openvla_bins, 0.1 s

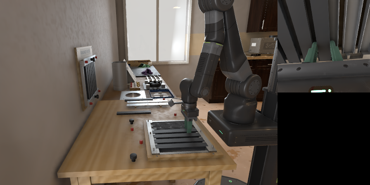R 248 187 881, 4 96 29, -3 -29 96, 29. Base. Camera 464, -3 -96 -29

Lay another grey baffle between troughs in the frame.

128 128 128 128 128 128 1 128 128 128
